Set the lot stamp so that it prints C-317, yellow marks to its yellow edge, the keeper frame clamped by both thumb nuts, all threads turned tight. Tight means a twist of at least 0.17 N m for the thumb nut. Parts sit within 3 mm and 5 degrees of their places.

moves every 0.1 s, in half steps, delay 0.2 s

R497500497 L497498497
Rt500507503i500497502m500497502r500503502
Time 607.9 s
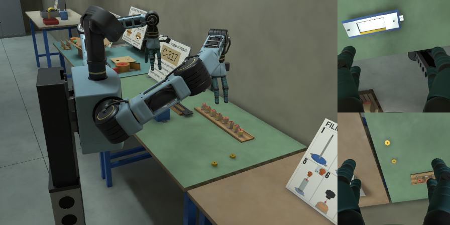C525 R544629564500600500472500596112t519434631i519566631m481566631r481434631e516586494 L480629665500600500528500404112t519566631i519434631m481434631r481566631e406588654

Rt500532509i500484506m500484506r500516506
Rt500560506i500465509m500465509r500535509
R499498496t500579492i500456508m500456508r500544508
Rt500574477i500459503m500459503r500541503
Rt500545480i500473500m500473500r500527500
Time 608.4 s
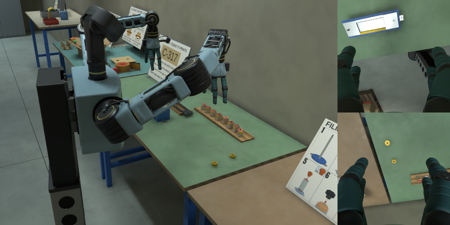C525 R544629564500600500472500596074t519463640i519553636m481553636r481447636e516586494 L480629665500600500528500404112t519566631i519434631m481434631r481566631e406588654

Ri500494500m500491500r500509500
Rt499514490m500498499r500502499
Rt496504496i500480494m500498495r500502495
Rt489490502i500480483m500496482r500504482
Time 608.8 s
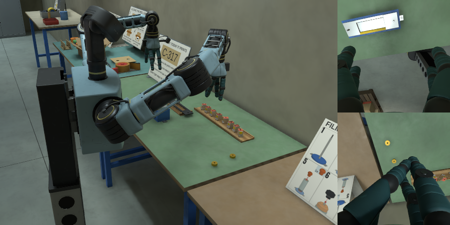C525 R544629564500600500472500596000t519521628i519532641m481515640r481485640e516586494 L480629665500600500528500404112t519566631i519434631m481434631r481566631e406588654

Rt486484502i500483469m500494470r500506470
Rt488484502i500487469m500500470r500500470
Ri500491477
Rt496492501i500499490
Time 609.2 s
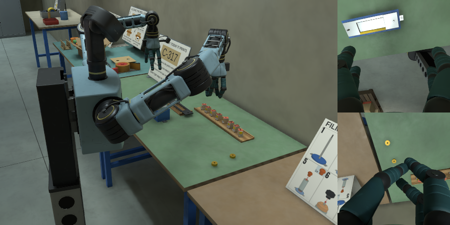C525 R544629564500600500472500596000t509513630i519521631m481510627r481490627e516586494 L480629665500600500528500404112t519566631i519434631m481434631r481566631e406588654

Ri500502497m500502495r500498495
Rt500497501i500500499m500501498r500499498
Rt510491502i500496503
Rt510491502
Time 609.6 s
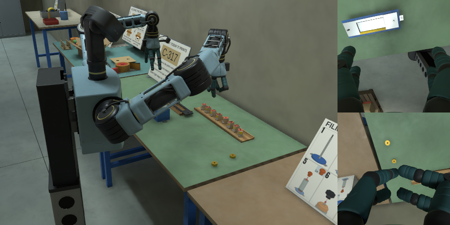C525 R544629564500600500472500596000t502500631i519514609m481512606r481488606e516586494 L480629665500600500528500404112t519566631i519434631m481434631r481566631e406588654

Rt510491501i500495502
Rt509491499i500495502
Rt507491498i500495502
Rt504491498
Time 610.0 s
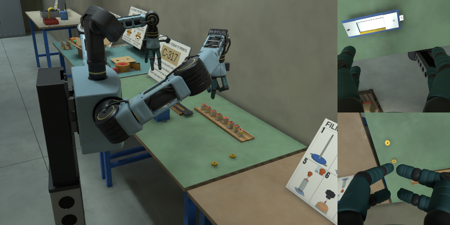C525 R544629564500600500472500596003t512491633i519510612m481513606r481487606e516586494 L480629665500600500528500404112t519566631i519434631m481434631r481566631e406588654

Rt502490499i500499503
Ri500501504
Ri500502504
Ri500502504
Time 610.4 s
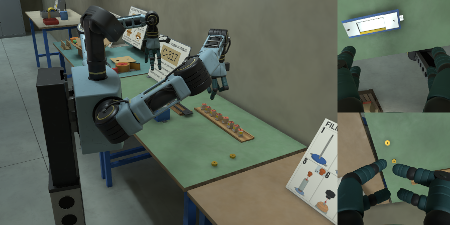C525 R544629564500600500472500596009t518481631i519506614m481513606r481487606e516586494 L480629665500600500528500404112t519566631i519434631m481434631r481566631e406588654

Ri500503504
Ri500503504
Ri500504504
Ri500504504
Ri500504504
Ri500504503
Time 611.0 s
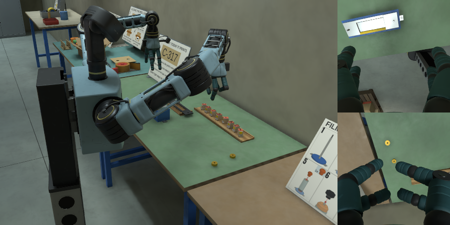C525 R544629564500600500472500596019t519476631i519511622m481513606r481487606e516586494 L480629665500600500528500404112t519566631i519434631m481434631r481566631e406588654

Ri500504503
R496498495i500504503
Ri500504503
Ri500504503
Ri500504503
Ri500504503
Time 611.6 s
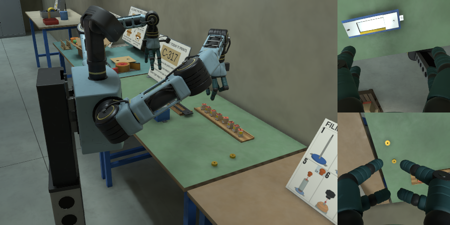C525 R544629564500600500472500596025t519476631i519518627m481513606r481487606e516586493 L480629665500600500528500404112t519566631i519434631m481434631r481566631e406588654

Ri500504502
hold
B500501501
B503507504
B506518510
L499502504 B510530517
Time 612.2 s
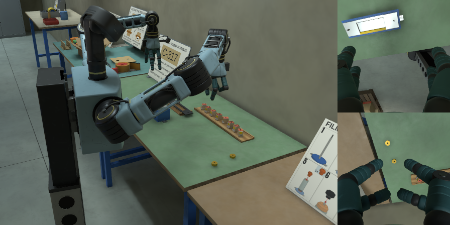C525 R544629564500600500472500596031t519476631i519523631m481513606r481487606e516586493 L480629665500600500528500404112t519566631i519434631m481434631r481566631e406588654

B514541523
B517549528
B518554531
B518555532
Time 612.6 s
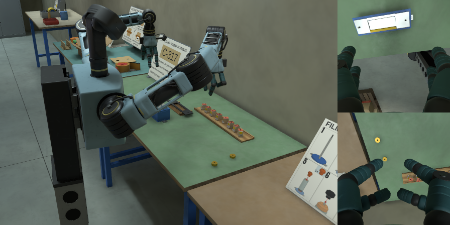C525 R543629580500600500468500595031t519476631i519524631m481513605r481487606e518586510 L475628679500600500532500405112t519566631i519434631m481434631r481566631e401588665

B517554531
B516549528
B514542524
B511533519
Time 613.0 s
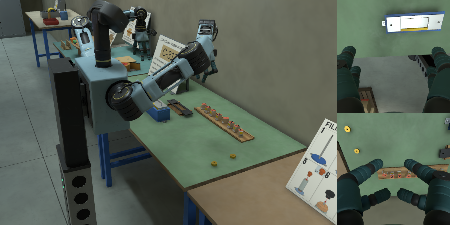C525 R539629617500600499459500591031t519476631i519524631m481513605r481487606e520586543 L462629709500600500541500409112t519566631i519434631m481434631r481566631e389588686

B507522512
B503510506
B504507505
B510516510
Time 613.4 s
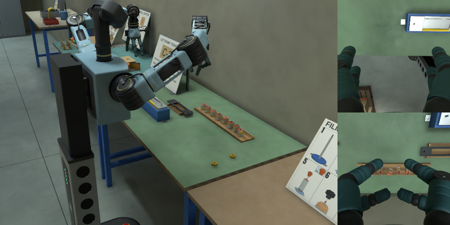C525 R534629639500600499454501589031t519476631i519524631m481513606r481487606e520586563 L452629726500600499546499411112t519566631i519434631m481434631r481566631e381588699

B517529518
B523540525
B528548531
B530553533
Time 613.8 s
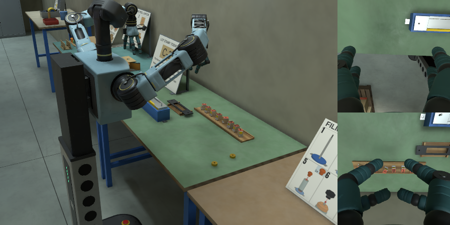C525 R533628646500600501451499587031t519476631i519524631m481513605r481487606e521586574 L449627731500600501549501413112t519566631i519434631m481434631r481566631e378588706

B530553534
B529550532
B526544528
B521536523
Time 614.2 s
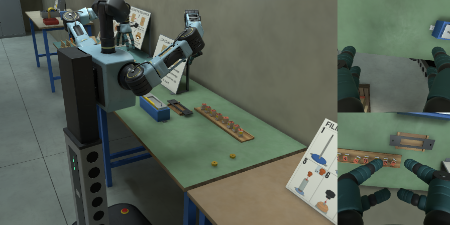C525 R527629685500600499443500582031t519476631i519524631m481513605r481487606e522586608 L435629761500600499557500418112t519566631i519434631m481434631r481566631e367588726

B515525516
B508513508
hold
hold
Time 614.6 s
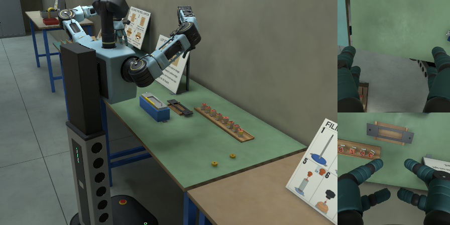C525 R520629710500600499438501578031t519476631i519524631m481513605r481487606e522586633 L423629780500600499562499422112t519566631i519434631m481434631r481566631e358588740

hold
hold
hold
hold
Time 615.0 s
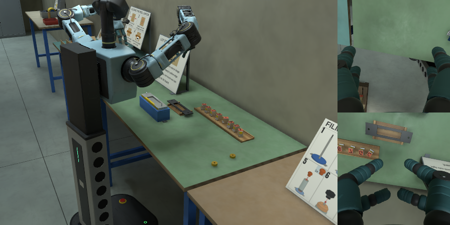C525 R520628709500600500437500578031t519476631i519524631m481513605r481487606e521586634 L423628779500600500563500422112t519566631i519434631m481434631r481566631e358588741

hold
hold
hold
hold
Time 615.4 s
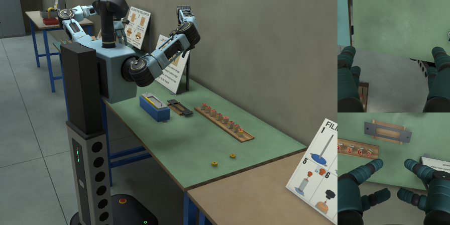C525 R520629711500600500437500578031t519476631i519524631m481513605r481487606e521586635 L423629780500600500563500422112t519566631i519434631m481434631r481566631e358588741

hold
R503510497500496500500
R510526493500490500500
R525554487500480500500
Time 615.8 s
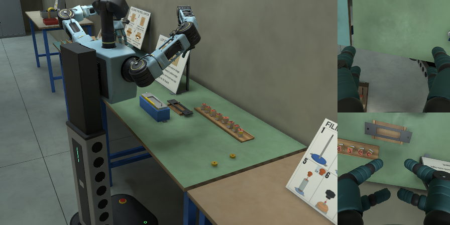C525 R520629710500600500437500578031t519476631i519524631m481513605r481487606e521586635 L423629780500600500563500422112t519566631i519434631m481434631r481566631e358588741

R538580481500470500500
R554604477500456500500e539548477
R569620473500444500500e542558472
R582628467502432499500e543564469
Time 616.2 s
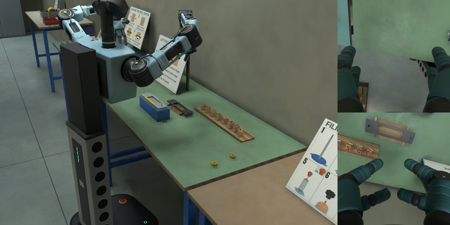C525 R523635709500600500431500572031t519476631i519524631m481513605r481487606e524590633 L423629780500600500563500422112t519566631i519434631m481434631r481566631e358588741

R589630463502424499500e540568466
R591632460502424499500e536568471
R585630462500426500500e527564476
R573626465499436498500
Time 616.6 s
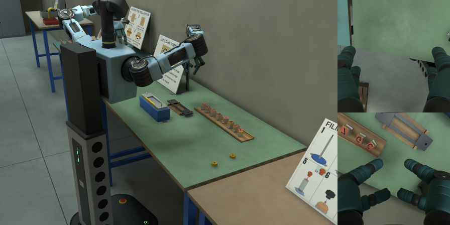C525 R535654706500600500411500546031t519476631i519524631m481513605r481487606e531599629 L423629780500600500563500422112t519566631i519434631m481434631r481566631e358588741

R560616471501448498500
R544594478501462498500
R531568483502474499500
R517540487
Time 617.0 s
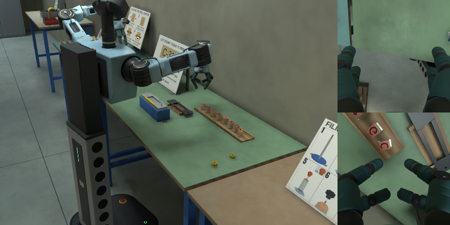C525 R547674701499600500401500512031t519476631i519524631m481513605r481487606e535609626 L423629780500600500563500422112t519566631i519434631m481434631r481566631e358588741

hold
hold
hold
hold
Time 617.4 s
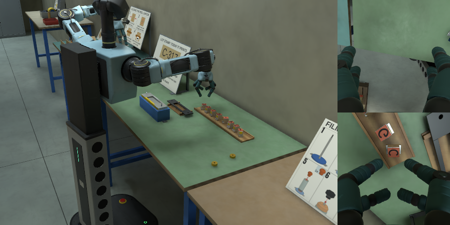C525 R551683699499600500400499501031t519476631i519524631m481513605r481487606e536613625 L423629780500600500563500422112t519566631i519434631m481434631r481566631e358588741

R499512498
R499528498499500498500
R498554499
R498574499
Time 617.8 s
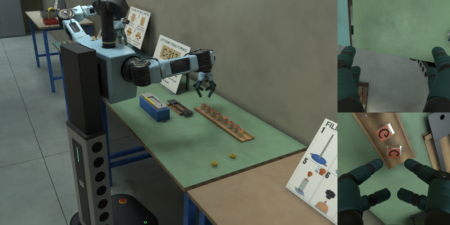C525 R551684699500600500400500500031t519476631i519524631m481513605r481487606e536614624 L423629780500600500563500422112t519566631i519434631m481434631r481566631e358588741

R498576499
R499562498e497528513
R499538496e498516509
Re499506504
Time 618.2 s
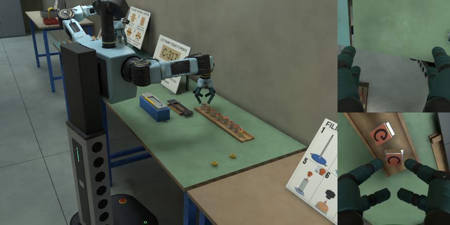C525 R551694699500600499400500500031t519476631i519524631m481513605r481487605e535618626 L423629780500600500563500422112t519566631i519434631m481434631r481566631e358588741

R499508496
hold
hold
hold
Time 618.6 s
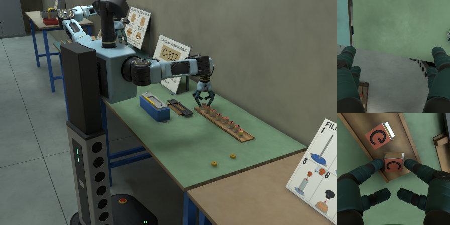C525 R551698699500600500400500500031t519476631i519524631m481513605r481487605e535620627 L423629780500600500563500422112t519566631i519434631m481434631r481566631e358588741

Rt500505500i500494500
hold
hold
Rt500503499
Rt499504499i500496500
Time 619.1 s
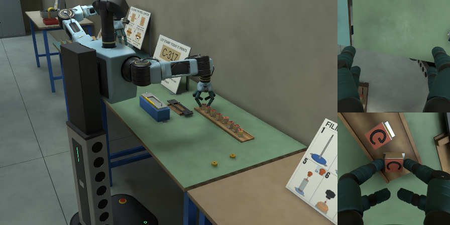C525 R551698699500600500400500500025t519480632i519521631m481513605r481487605e535620627 L423629780500600500563500422112t519566631i519434631m481434631r481566631e358588741

Rt499505498i500495500
Rt499506498i500493500
Ri500491499
Rt500506498i500490498
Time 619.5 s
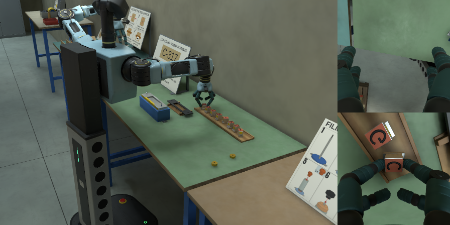C525 R551698699500600500400500500023t518481631i519520632m481513605r481487605e535620627 L423629780500600500563500422112t519566631i519434631m481434631r481566631e358588741

Rt501506499i500488496
hold
hold
R499484498
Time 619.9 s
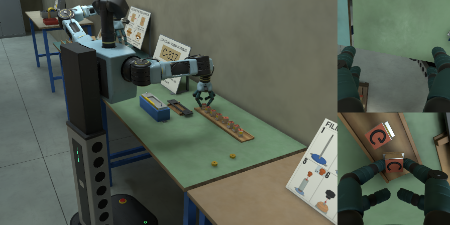C525 R551698699500600500400500500022t518482631i519519632m481513605r481487605e535620627 L423629780500600500563500422112t519566631i519434631m481434631r481566631e358588741

R497462497
R493430496500498500500
R479404493500496500500e503452481
R451392487500490500500e503442474
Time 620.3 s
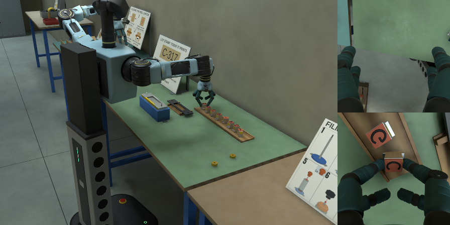C525 R551696699500600500400500500022t519481632i519519632m481513605r481487605e535620627 L423629780500600500563500422112t519566631i519434631m481434631r481566631e358588741

R416396480500482500500e504442468
R372422471501474502500e503450466
R338452464499468502500e501460473
R316476458499464502500e498470486
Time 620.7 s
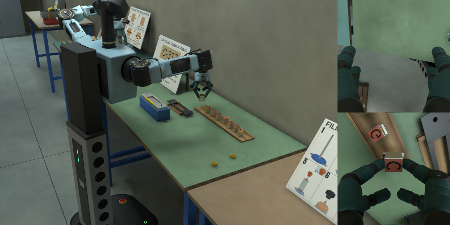C525 R545681698501600500400501496022t519481632i519519632m481513605r481487605e536612622 L423629780500600500563500422112t519566631i519434631m481434631r481566631e358588741

R303490455499462502500e493474504
R300496454499460502500
R302500453499460502500
R322504456499464502500
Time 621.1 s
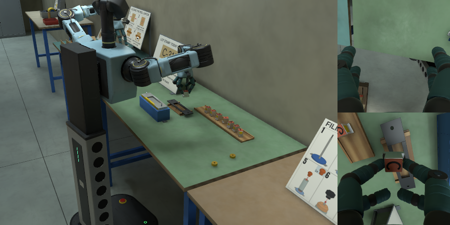C525 R519675693501600501402501479022t519481632i519519632m481513605r481487605e536606619 L423629780500600500563500422112t519566631i519434631m481434631r481566631e358588741

R350508461499470502500e479490551
R393516472499478502500
R430522480
R463520487499492502500
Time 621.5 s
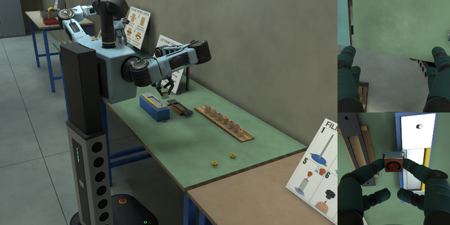C525 R491676687501600501408501460022t519481632i519519632m481513605r481487605e533603625 L423629780500600500563500422112t519566631i519434631m481434631r481566631e358588741

R483512492
hold
hold
hold
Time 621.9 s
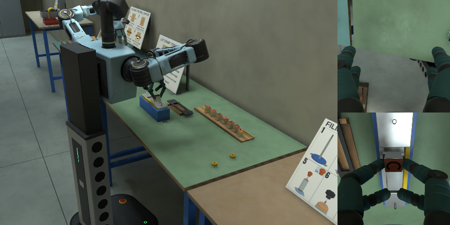C525 R483679685501600500411501455022t519481632i519519632m481513605r481487605e532603630 L423629780500600500563500422112t519566631i519434631m481434631r481566631e358588741

hold
R499504496
R499508496
R499512496
R499514496
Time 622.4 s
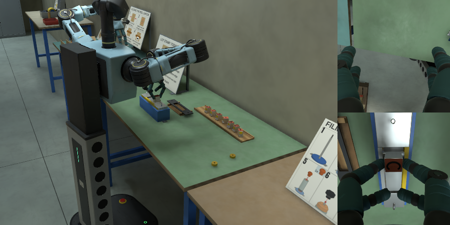C525 R482679685500600500411500455022t519481632i519519632m481513605r481487605e532604630 L423629780500600500563500422112t519566631i519434631m481434631r481566631e358588741

R501514496
R501514496
R502510493
R503506489t500501499i500499499
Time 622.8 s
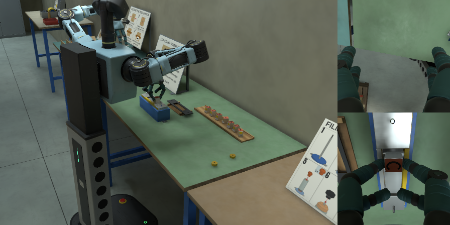C525 R482681684500600500411500455022t519481632i519519632m481513605r481487605e532605630 L423629780500600500563500422112t519566631i519434631m481434631r481566631e358588741

Ri500499498
Rt499502498i500499498
Rt499504498i500498498
Rt499505499i500496498
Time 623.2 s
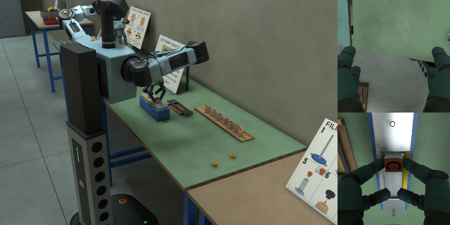C525 R483682684500600500411500454023t519480631i519520632m481513605r481487605e532605629 L423629780500600500563500422112t519566631i519434631m481434631r481566631e358588741

Rt500505499i500494498
hold
Rt500494500i500504500
Rt500490500i500506500
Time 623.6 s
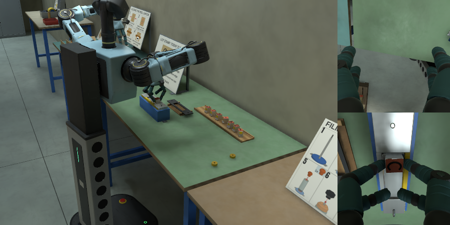C525 R483682683500600500411500454023t518482631i519520631m481513605r481487605e532605629 L423629780500600500563500422112t519566631i519434631m481434631r481566631e358588741

Rt500487499i500509500
Rt500495500i500504500
Rt500502500i500499500
Rt500505501
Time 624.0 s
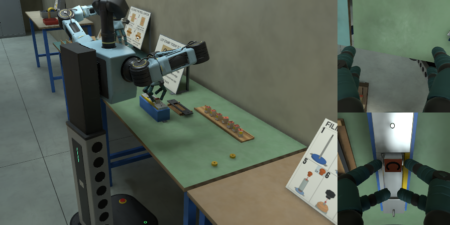C525 R483682683500600500411500454036t518473630i519525631m481513605r481487605e532605629 L423629780500600500563500422112t519566631i519434631m481434631r481566631e358588741

hold
hold
hold
Rt501501500
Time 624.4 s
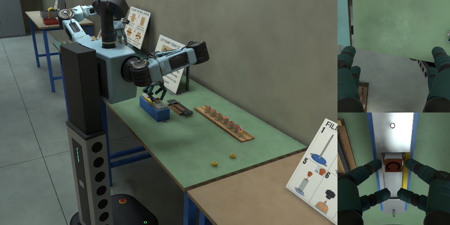C525 R483682683500600500411500455033t518475631i519525631m481513605r481487605e532605629 L423629780500600500563500422112t519566631i519434631m481434631r481566631e358588741

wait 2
R499486498
R501472498
R509452493500502500500
R522444490500504500500
R551452482500508500500
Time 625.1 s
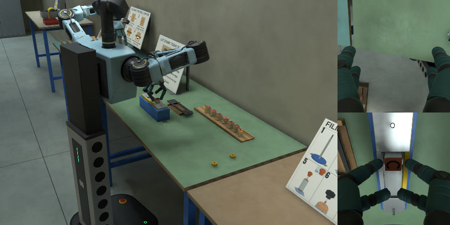C525 R483681683500600500411500455032t519476631i519524631m481513605r481487605e532605629 L423629780500600500563500422112t519566631i519434631m481434631r481566631e358588741

R582470473500512500500e522490423
R618484463500518500500e526502399
R645494454500522500500e524510385
R662498447500526500500e518518379
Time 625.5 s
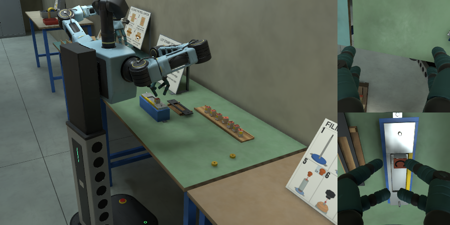C525 R489674682500600500409500458032t519476631i519524631m481513605r481487605e534602622 L422629780500600500563500422112t519566631i519434631m481434631r481566631e358588741

R671500444500526500500e511520383
R675500443499526498500e504520393
R677500443499526498500e498520411
R677504443499528498500e496522426
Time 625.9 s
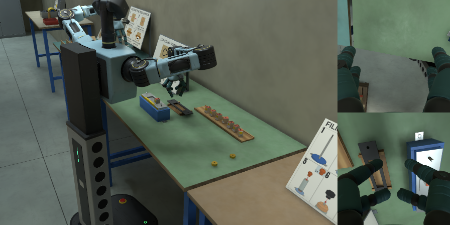C525 R512673675499600501405499469032t519476631i519524631m481513605r481487605e538604603 L423629780500600500563500422112t519566631i519434631m481434631r481566631e358588741

R677512443499528498500e495520445
R679532440498528499500
R675554441497526497500
R661572445499524496500
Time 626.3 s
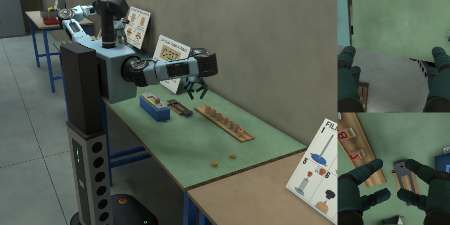C525 R539673667498600501401499483032t519476631i519524631m481513605r481487605e538608590 L423629780500600500563500422112t519566631i519434631m481434631r481566631e358588741

R642582450499522496500
R610572461499516496500
R577556472499512496500
R545534483
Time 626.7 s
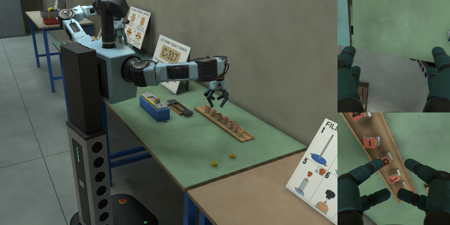C525 R565683659498600500400498496032t519476631i519524631m481513605r481487605e538613589 L423629780500600500563500422112t519566631i519434631m481434631r481566631e358588741

hold
hold
hold
hold
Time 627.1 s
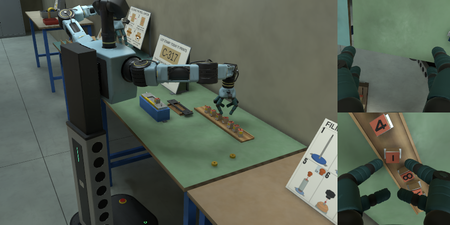C525 R574690656499600500400499501032t519476631i519524631m481513605r481487605e539616590 L423629780500600500563500422112t519566631i519434631m481434631r481566631e358588741

hold
hold
hold
R498498501
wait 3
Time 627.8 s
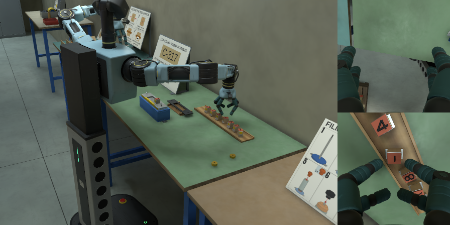C525 R575690656500600500400500501032t519476631i519524631m481513605r481487605e539616591 L423629780500600500563500422112t519566631i519434631m481434631r481566631e358588741

hold
R498506499
R496514499
R496528499502502499500e503504510
R498538499
R499538498
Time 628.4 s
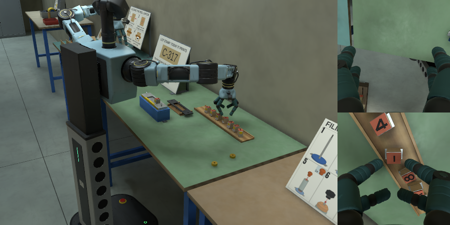C525 R575691656500600500400500501032t519476631i519524631m481513605r481487605e539617591 L423629780500600500563500422112t519566631i519434631m481434631r481566631e358588741

R499532498
R499520498
hold
hold
